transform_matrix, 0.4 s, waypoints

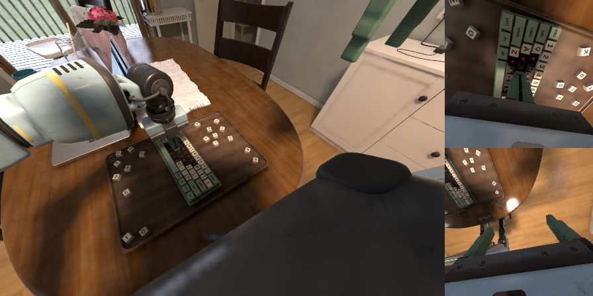R 328 -373 346, 0 0 -100, 0 -100 0, 110. L 552 -47 52, 1 0 -100, 12 -99 0, 3. Base. Camera 210 -36 428, 54 -29 -79, -48 -88 0
right matrix: 1.000 0.000 0.002 0.328 0.000 -1.000 -0.001 -0.373 0.002 0.001 -1.000 0.346; gripper: 0.110
left matrix: 0.993 0.115 0.008 0.552 0.115 -0.993 0.003 -0.047 0.009 -0.002 -1.000 0.052; gripper: 0.003
base: 0.000 0.000 0.000

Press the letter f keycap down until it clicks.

right matrix: 1.000 0.000 0.001 0.330 0.000 -1.000 0.000 -0.373 0.001 0.000 -1.000 0.346
left matrix: 0.981 0.193 -0.002 0.552 0.193 -0.981 0.000 -0.034 -0.002 0.000 -1.000 0.063; gripper: 0.025
